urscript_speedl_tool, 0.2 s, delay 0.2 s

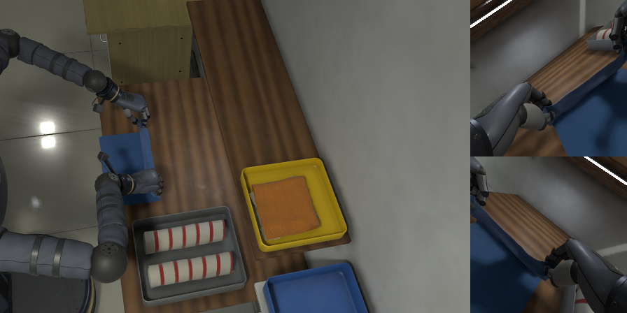R -99 1471 811, 13 97 21, 87 -21 45, 0, tips 16 47 121, 22 57 125, 4 53 124, -12 51 122, -28 53 109. L -155 1471 1052, 21 97 -13, -98 21 -1, 0, tips 16 -42 123, 21 -55 125, 5 -50 125, -13 -48 122, -27 -50 109. Base. Camera 2424, 10 84 54, 99 -12 0

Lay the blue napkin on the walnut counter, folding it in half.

speedl(in_tool([0.028, -0.101, -0.002, -0.35, -0.02, -0.01]), a=5) # right
rq_move(255) # right
set_thumb([0.000, 0.000, 0.000]) # right
set_index([0.000, 0.000, 0.000]) # right
set_middle([0.000, 0.000, 0.000]) # right
set_ring([0.000, 0.000, 0.000]) # right
set_little([0.000, 0.000, 0.000]) # right
speedl(in_tool([0.021, 0.104, 0.000, 0.32, -0.01, 0.00]), a=5) # left
rq_move(255) # left
set_thumb([0.000, 0.000, 0.000]) # left
set_index([0.000, 0.000, 0.000]) # left
set_middle([0.000, 0.000, 0.000]) # left
set_ring([0.000, 0.000, 0.000]) # left
set_little([0.000, 0.000, 0.000]) # left
set_base([0.000, 0.000, 0.00])
